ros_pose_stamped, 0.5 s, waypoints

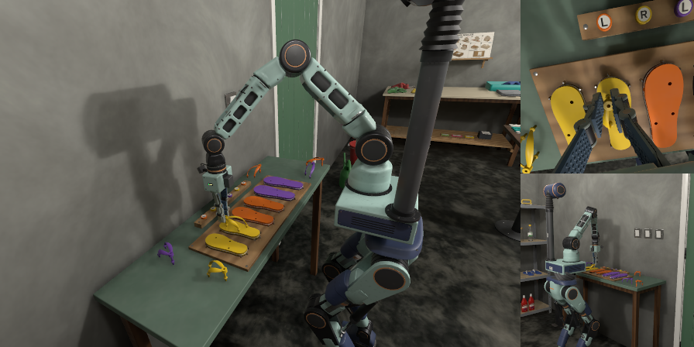R 481 231 62, 0 0 -100, 9 -100 0, 14. Base. Camera -40 858 612, 44 -78 -44, -88 -47 -6
pose: {position: {x: 0.4807, y: 0.2310, z: 0.0621}, orientation: {x: 0.999, y: 0.047, z: 0.000, w: 0.002}}
gripper: {position: 0.0143}
base: {forward: 0.0000, left: 0.0000, turn_left: 0.000}

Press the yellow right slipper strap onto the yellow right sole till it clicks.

pose: {position: {x: 0.4805, y: 0.2309, z: 0.0380}, orientation: {x: 0.999, y: 0.047, z: 0.001, w: 0.001}}
gripper: {position: 0.0003}
base: {forward: -0.0001, left: 0.0000, turn_left: 0.000}
